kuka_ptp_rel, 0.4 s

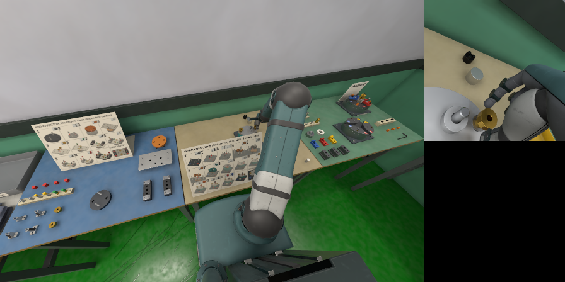R joints 28 46 98 0 1, 615 -284 98, 0 1 -100, 87 -49 0, 17, tips 6 24 125, 24 67 126, 7 45 69. Torso joints 694. Base. Camera 13 158 818, 59 -12 -80, -20 -98 0

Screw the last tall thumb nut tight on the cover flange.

GRIP(0.0)
SET_thumb({thumb_x 6.5, thumb_y 13.1, thumb_z -1.0})
SET_index({index_x -3.3, index_y -13.3, index_z -3.0})
